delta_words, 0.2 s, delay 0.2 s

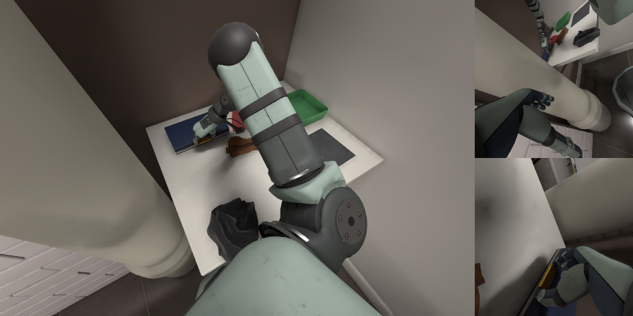R -126 519 458, -16 95 26, -87 -1 -50, 31, tips 12 10 104, 13 68 105, 5 38 54, -8 36 48. L -385 388 -156, 0 100 1, -16 1 -99, 81, tips 13 10 103, 18 -89 104, 3 -90 105, -11 -90 102. Base. Head -46 54. Camera 552, 0 81 58, 100 0 0

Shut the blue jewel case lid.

R right 0 tipaway 0 open 8t500494501i500506500m500500501r500500501 L right 0 B500500500
